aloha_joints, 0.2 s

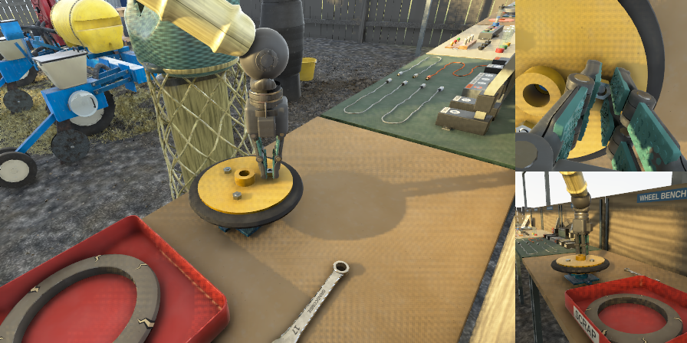R joints 107 23 48 103 -80 -53 98, 707 -47 113, 0 0 -100, 47 88 0, 12. Torso joints 798. Base. Camera 1199 -282 462, -77 32 -55, 43 90 -7
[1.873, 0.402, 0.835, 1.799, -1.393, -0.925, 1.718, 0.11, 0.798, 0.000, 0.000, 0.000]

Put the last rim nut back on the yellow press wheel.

[1.895, 0.384, 0.805, 1.801, -1.368, -0.898, 2.157, 0.00, 0.796, 0.000, 0.000, 0.000]
